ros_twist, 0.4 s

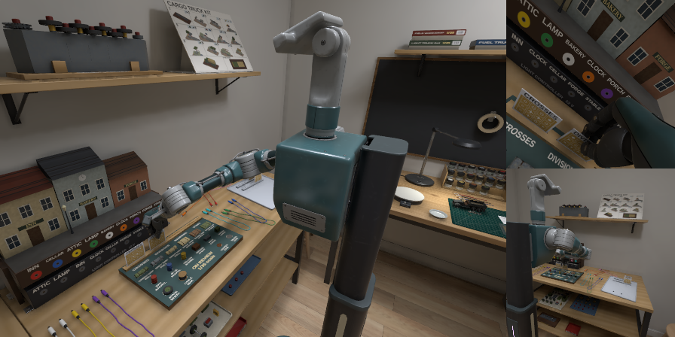R 565 138 81, 9 -4 -99, 100 3 9, 0, tips 14 40 125, 23 53 126, 7 52 126, -10 42 58, -22 41 53. Base. Camera -114 581 680, 48 -78 -40, -85 -53 2

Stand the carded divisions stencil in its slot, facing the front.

twist: {linear: {x: 0.001, y: 0.000, z: -0.001}, angular: {x: 0.00, y: 0.00, z: 0.00}}
gripper: {position: 0.003}
thumb: {thumb_x: -0.005, thumb_y: -0.027, thumb_z: 0.006}
index: {index_x: 0.002, index_y: 0.018, index_z: 0.004}
middle: {middle_x: 0.002, middle_y: 0.018, middle_z: 0.004}
ring: {ring_x: 0.000, ring_y: 0.000, ring_z: 0.000}
little: {little_x: 0.000, little_y: 0.000, little_z: 0.000}
cmd_vel: {linear: {x: 0.000, y: 0.000}, angular: {z: 0.000}}
